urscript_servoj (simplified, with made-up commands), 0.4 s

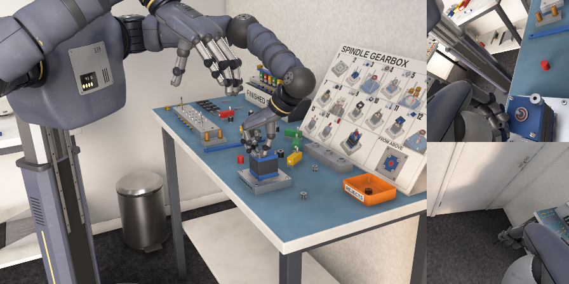R joints 100 43 -68 102 -108 97 -126, 561 -183 383, 0 0 -100, 100 0 0, 96, tips 15 -12 123, 21 106 124, 4 106 125, -13 107 122, -28 104 102. L joints 91 25 -107 69 123 -101 -135, 504 161 107, 0 -2 -100, 100 4 0, 6, tips 15 -36 125, 24 -57 125, 6 -57 126, -10 -43 56, -22 -42 50. Torso joints 743. Base. Camera 939 -807 575, -47 80 -38, 87 49 -5
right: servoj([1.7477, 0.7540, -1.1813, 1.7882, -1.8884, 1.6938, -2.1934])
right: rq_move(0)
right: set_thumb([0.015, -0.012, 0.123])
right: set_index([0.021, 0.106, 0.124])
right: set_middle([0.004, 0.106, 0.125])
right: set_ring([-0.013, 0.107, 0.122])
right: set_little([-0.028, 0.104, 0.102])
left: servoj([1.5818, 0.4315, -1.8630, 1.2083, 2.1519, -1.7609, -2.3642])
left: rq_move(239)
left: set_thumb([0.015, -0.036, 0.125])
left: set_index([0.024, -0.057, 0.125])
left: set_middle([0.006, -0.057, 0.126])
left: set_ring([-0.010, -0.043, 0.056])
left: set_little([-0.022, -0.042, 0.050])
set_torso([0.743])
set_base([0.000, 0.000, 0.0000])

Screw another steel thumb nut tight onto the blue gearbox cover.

right: servoj([1.7477, 0.7554, -1.1807, 1.7925, -1.8879, 1.6945, -2.1907])
left: servoj([1.6113, 0.3512, -1.9082, 1.2569, 1.9864, -1.8637, -2.7000])
left: rq_move(255)
left: set_thumb([0.013, -0.050, 0.120])
left: set_index([0.023, -0.051, 0.123])
left: set_middle([0.006, -0.052, 0.123])
left: set_little([-0.021, -0.041, 0.051])
